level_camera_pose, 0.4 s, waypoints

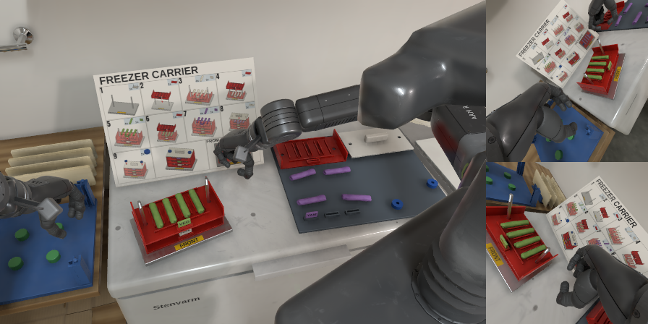R -21 652 647, -2 100 1, -78 -2 63, 14, tips 17 26 106, 18 66 108, 6 44 74, -10 40 66, -21 39 59. L -334 590 448, 0 100 0, -24 1 -97, 31, tips 15 -24 124, 23 -70 125, 6 -70 125, -10 -40 66, -21 -39 60. Base. Camera 782, 0 69 72, 100 0 0
R495663412498600501422498563014t500500500i500500500m500500500r500500500l500500500 L417648362500600500476501403031t500500500i500500500m500500500r500500500l500500500 B500500500

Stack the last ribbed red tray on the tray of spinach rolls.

R511667427499600500409499542011t500501500i500497499 L417647362500600500476500403031r500500499
